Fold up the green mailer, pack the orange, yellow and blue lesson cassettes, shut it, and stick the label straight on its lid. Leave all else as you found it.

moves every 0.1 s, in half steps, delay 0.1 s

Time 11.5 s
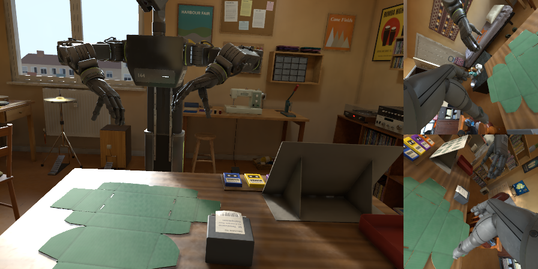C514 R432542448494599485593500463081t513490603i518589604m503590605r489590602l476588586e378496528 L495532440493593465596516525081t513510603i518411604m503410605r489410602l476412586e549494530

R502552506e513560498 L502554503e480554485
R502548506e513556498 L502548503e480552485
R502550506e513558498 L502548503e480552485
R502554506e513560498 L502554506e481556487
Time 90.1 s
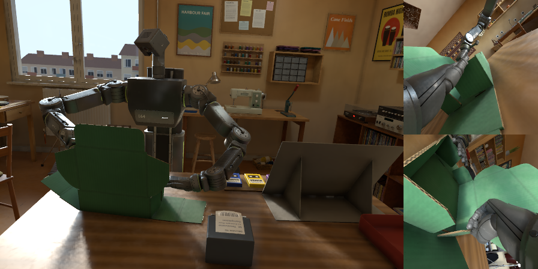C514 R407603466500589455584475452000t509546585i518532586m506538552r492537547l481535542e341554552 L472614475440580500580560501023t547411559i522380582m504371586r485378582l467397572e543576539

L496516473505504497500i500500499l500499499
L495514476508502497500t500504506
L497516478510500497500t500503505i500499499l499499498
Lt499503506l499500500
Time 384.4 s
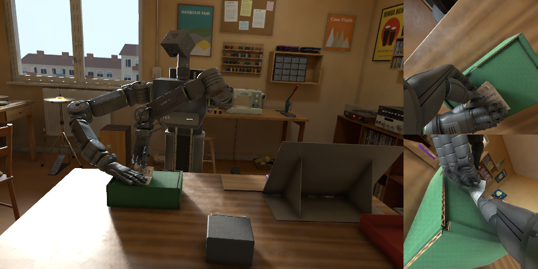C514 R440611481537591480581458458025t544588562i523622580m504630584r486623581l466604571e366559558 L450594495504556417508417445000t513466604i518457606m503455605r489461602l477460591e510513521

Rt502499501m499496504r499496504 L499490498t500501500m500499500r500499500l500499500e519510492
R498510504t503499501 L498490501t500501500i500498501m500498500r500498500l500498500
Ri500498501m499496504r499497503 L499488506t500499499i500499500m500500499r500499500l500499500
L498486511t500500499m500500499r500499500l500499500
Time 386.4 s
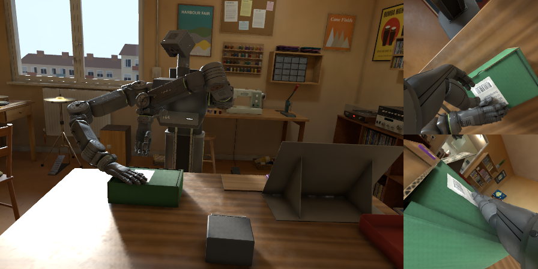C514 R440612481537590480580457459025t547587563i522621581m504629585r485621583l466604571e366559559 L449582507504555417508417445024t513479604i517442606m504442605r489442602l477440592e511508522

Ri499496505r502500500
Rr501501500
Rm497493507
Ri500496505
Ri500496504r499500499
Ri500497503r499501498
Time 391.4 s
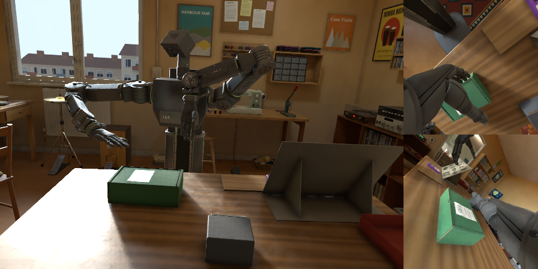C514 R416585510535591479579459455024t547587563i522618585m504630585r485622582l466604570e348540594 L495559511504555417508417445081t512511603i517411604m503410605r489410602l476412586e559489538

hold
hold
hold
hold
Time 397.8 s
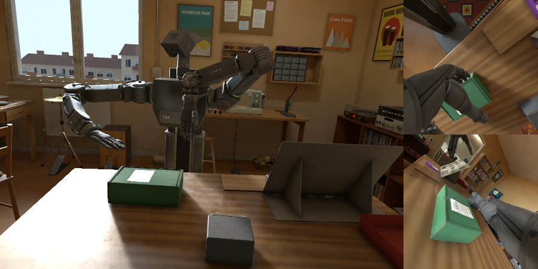C514 R417590502536591480579459455024t547587563i522618585m504630585r485622582l466604570e349542588 L494559511505555417508417445081t512511603i517411604m503410605r489410602l476412586e559489538

R535572418
R528568433
R521562450
R512554469
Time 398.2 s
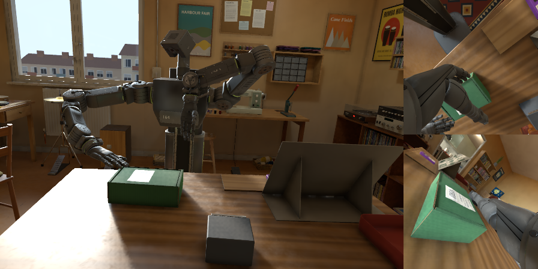C514 R423602488536591480579459455024t547587563i522618585m504630585r485622582l466604570e356550570 L494559511504556417508417445081t512511603i517411604m503410605r489410602l476412586e559489538

R506548481
R501540492
R500534497
R498528501
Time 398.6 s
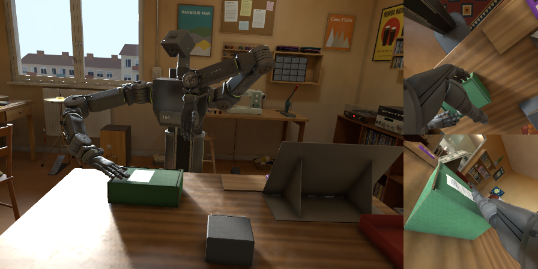C514 R424609485535591480579459455024t547587563i522618585m504630585r485622582l466604570e359554567 L494559511504555417508417445081t512511603i517411604m503410605r489410602l476412586e559489538

R498522504
Ri501502497
R500508503m500499500
R501490504
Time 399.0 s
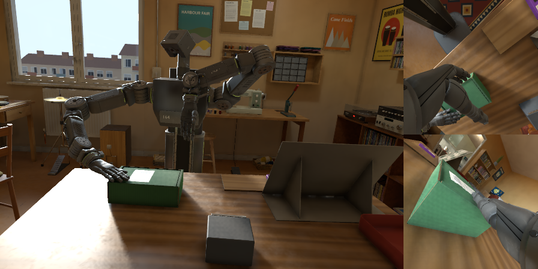C514 R424611485536591479579458455026t547587563i522621581m503630584r485623581l466604570e359556567 L494559511504555417508417445081t512511603i517411604m503410605r489410602l476412586e559489538

R505474514i501497502
R516468540i501500498
R529472568i500500499
R537490587i500503496
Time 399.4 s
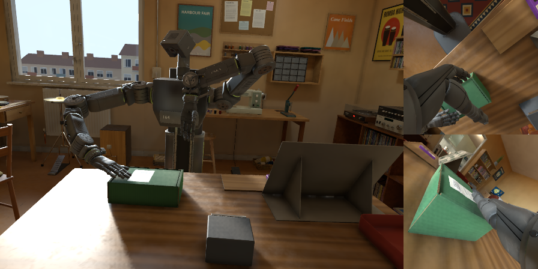C514 R427607490535591479579459455023t547587563i523618585m503627588r485622582l466604570e357552570 L495559510504556417508417445081t512511603i517411604m503410605r489410602l476412586e559489538

R539506585
R530520562
R518530536
R508534514
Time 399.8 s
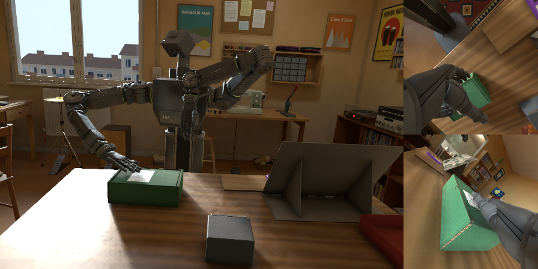C514 R432609501535591479579459455023t547587563i522618584m503627588r485622582l466604570e354551575 L494559511504555417508417445081t512511603i517411604m503410605r489410602l476412586e559489538

R502532506
Rm500501498
R500512503m500500499
R502494503m501500499
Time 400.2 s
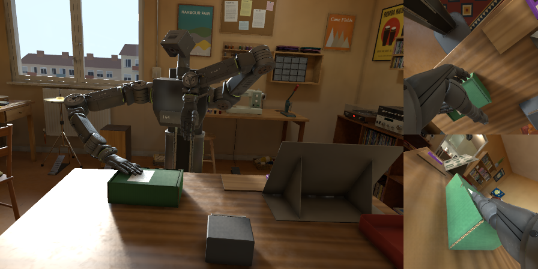C514 R433612502536591478579458455025t547587563i522621581m503629586r485622581l466604570e355554575 L494559511504555417508417445081t512511603i517411604m503410605r489410602l476412586e559489538

R511480502m501497503
R537478500i501500499m502500499
R562486500i501500499m501502497e524464434
R557502501i500500499
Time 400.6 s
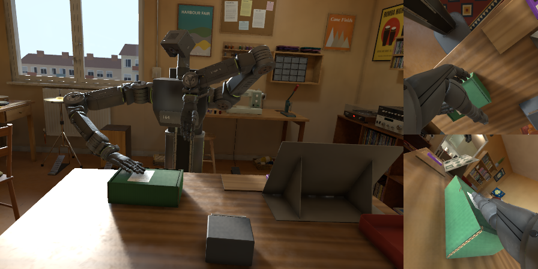C514 R438609502535591479579459455022t547587563i522618584m504626589r485622582l466604570e356550571 L494559511505555417508417445081t512511603i517411604m503410605r489410602l476412586e559489538

R537516503
R514524502i500500499m499502497
R502526503i500503496m499500500
Ri501503496m500502498
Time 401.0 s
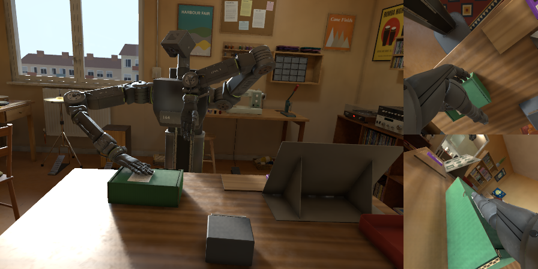C514 R443611502536591479579459455023t547587563i522619584m504627588r485622582l466604570e358550567 L494559511504555417508417445081t512511603i517411604m503410605r489410602l476412586e559489538

R497514502i501502497m500502498
R497490502i502501498m500501498
R492466503m500501499
R473448507i502500498m500501498
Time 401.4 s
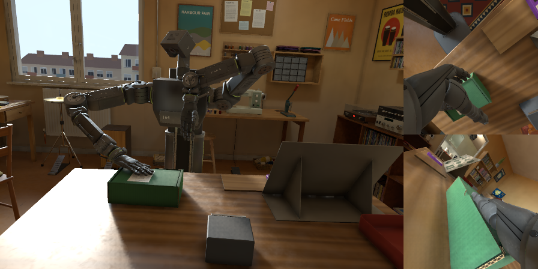C514 R443611502536591479579458455025t547587563i522620582m503629586r485622582l466604570e358551567 L494559511504556417508417445081t512511603i517411604m503410605r489410602l476412586e559489538

R449442514i500500499
R423436523i499500500
R408430526m500502498e468472572
R399426528i500500499m500502498
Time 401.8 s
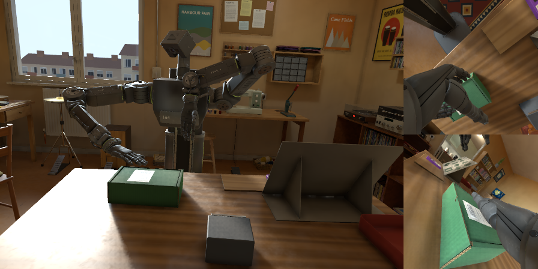C514 R435601504535591479579459455023t547587563i522618585m503628587r485622582l466604570e354546574 L494559511504555417508417445081t512511603i517411604m503410605r489410602l476412586e559489538

R399424528
R404428527m500501499
R413436526i500504495
R438456517
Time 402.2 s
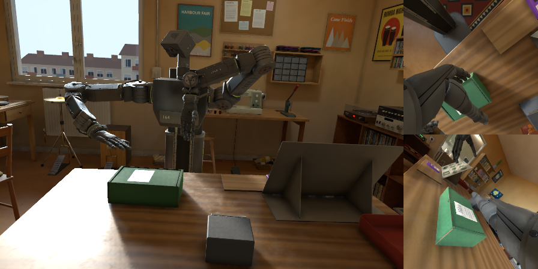C514 R419588508535591479579459455023t547587563i522616587m503630584r485622582l466604570e349541589 L494559511504556417508417445081t512511603i517411604m503410605r489410602l476412586e559489538

hold
R488494504
hold
hold
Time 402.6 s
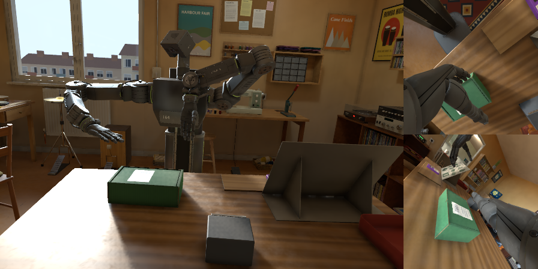C514 R413583510535591479579459455025t547587563i522618584m503631584r485622582l466604570e348539595 L494559511504556417508417445081t512511603i517411604m503410605r489410602l476412586e559489538

hold
hold
hold
hold
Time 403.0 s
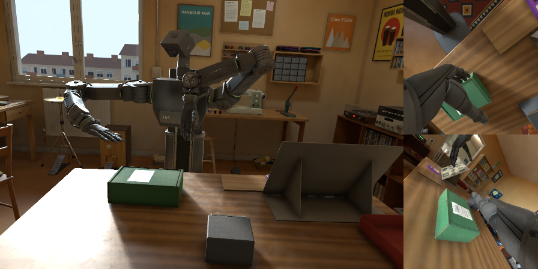C514 R413583510535591479579459455025t547587563i522618584m503631584r485622582l466604570e348539595 L494559511504555417508417445081t512511603i517411604m503410605r489410602l476412586e559489538

hold
hold
hold
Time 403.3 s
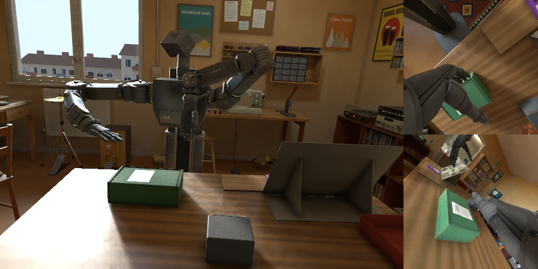C514 R413583510535591479579459455025t547587563i522618584m503631584r485622582l466604570e348539595 L494559511504556417508417445081t512511603i517411604m503410605r489410602l476412586e559489538

hold
hold
hold
hold
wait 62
done
